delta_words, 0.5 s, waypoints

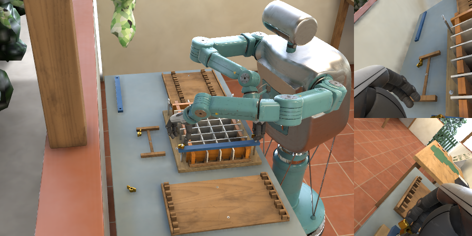R 329 1018 1378, 1 100 -6, 17 -6 -98, 8, tips 15 34 124, 23 58 125, 7 57 125. L 31 996 1327, 0 100 0, 77 0 -64, 40, tips 15 -19 124, 24 -74 125, 7 -75 125. Base. Camera 1933, 1 56 83, 100 -2 0

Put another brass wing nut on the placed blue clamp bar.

R down 7 close 8t500514495i498492497m499492496 L right 0 open 1t500501500i500500500m500500500 B500500500
